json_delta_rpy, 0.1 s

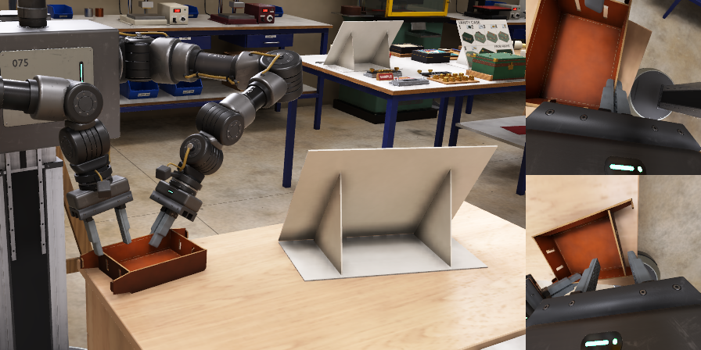R 510 -34 924, 16 18 -97, 2 -98 -18, 50. L 459 87 882, 4 -57 -82, -100 -6 0, 2. Base. Camera 1668 -598 1514, -74 59 -32, 61 79 6

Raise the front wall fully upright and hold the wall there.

{"right": {"position": {"x": -8.7, "y": -2.7, "z": -0.4}, "rotation": {"roll": -1.6, "pitch": 2.7, "yaw": -8.9}}, "left": {"grip": 0.00}}
